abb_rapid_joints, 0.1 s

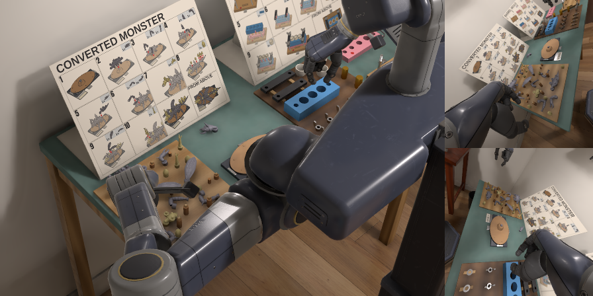R joints 75 44 -62 103 75 -95 -47, 414 -274 175, 1 0 -100, 50 87 0, 8, tips 15 30 125, 15 62 125, 6 44 75, -10 40 66, -22 39 60. L joints 93 98 -111 120 101 -33 -24, 364 280 174, -1 0 -100, -76 65 1, 23, tips 15 -20 124, 16 -73 125, 6 -43 74, -10 -40 66, -22 -39 60. Torso joints 646. Base. Camera -402 787 1345, 50 -46 -73, -66 -75 1
T_ROB_R: MoveAbsJ [75.4,43.8,-61.7,103.4,74.6,-95.3,-47.4], vmax, fine, tool0;
T_ROB_R: g_MoveTo 7.8;
T_ROB_R: Set_thumb [15.1,30.1,124.5];
T_ROB_R: Set_index [15.4,62.2,124.9];
T_ROB_R: Set_middle [6.2,43.6,74.5];
T_ROB_R: Set_ring [-10.1,39.8,66.2];
T_ROB_R: Set_little [-21.6,39.4,59.5];
T_ROB_L: MoveAbsJ [92.9,97.6,-111.2,119.9,101.4,-33.0,-24.1], vmax, fine, tool0;
T_ROB_L: g_MoveTo 23.2;
T_ROB_L: Set_thumb [14.9,-20.1,124.3];
T_ROB_L: Set_index [15.6,-73.2,125.2];
T_ROB_L: Set_middle [6.2,-43.5,74.3];
T_ROB_L: Set_ring [-10.0,-40.1,66.2];
T_ROB_L: Set_little [-21.6,-39.0,59.7];
Set_torso [646.4];
Set_base [0.0,0.0,0.0];

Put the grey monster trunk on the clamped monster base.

T_ROB_R: MoveAbsJ [75.3,43.8,-61.7,103.3,74.6,-95.3,-47.4], vmax, fine, tool0;
T_ROB_R: g_MoveTo 7.5;
T_ROB_R: Set_thumb [15.4,30.1,124.3];
T_ROB_R: Set_index [15.2,62.9,125.0];
T_ROB_R: Set_middle [6.0,43.5,74.0];
T_ROB_R: Set_little [-21.3,39.4,59.6];
T_ROB_L: MoveAbsJ [91.6,98.7,-110.5,119.9,100.9,-32.7,-21.0], vmax, fine, tool0;
T_ROB_L: Set_thumb [14.7,-20.3,124.3];
T_ROB_L: Set_index [15.5,-73.3,125.2];
T_ROB_L: Set_middle [6.1,-43.7,74.9];
T_ROB_L: Set_ring [-9.8,-40.2,66.8];
T_ROB_L: Set_little [-21.3,-38.3,59.8];
Set_base [0.0,-0.1,0.0];
